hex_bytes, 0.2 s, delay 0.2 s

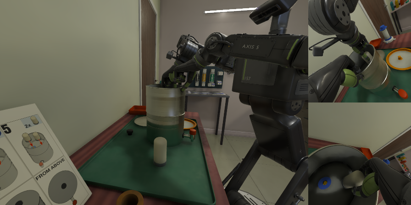R 76 106 723, 0 100 0, -63 -1 78, 35, tips 14 12 124, 15 80 125, 7 44 66, -9 40 59, -22 40 53. L 121 78 603, -17 97 20, 61 26 -75, 0, tips 16 -42 123, 17 -54 125, 6 -45 62, -10 -43 56, -22 -42 51. Base. Camera 359, 0 23 97, 100 -1 0

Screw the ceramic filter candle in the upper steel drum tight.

8048007FD8018042F79908008008008008008008007FE816801809811800800800800800800800800800FFF800800800800800800800800800800800800800800800800800800
